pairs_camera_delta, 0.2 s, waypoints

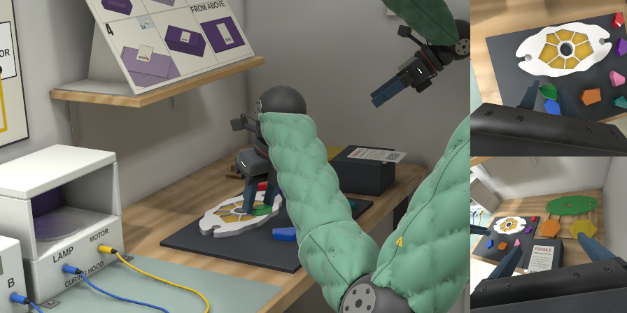R 315 -130 1735, -78 58 23, 15 -18 97, 110. L 43 87 1464, -17 80 58, 83 -19 52, 37. Camera 578, -4 -96 -29

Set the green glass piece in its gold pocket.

R: position x=+0 y=+0 z=+0 rotation rx=+0.0 ry=+0.0 rz=+0.1 | L: position x=+0 y=-3 z=+12 rotation rx=-0.4 ry=-8.7 rz=-2.7 grip=-10
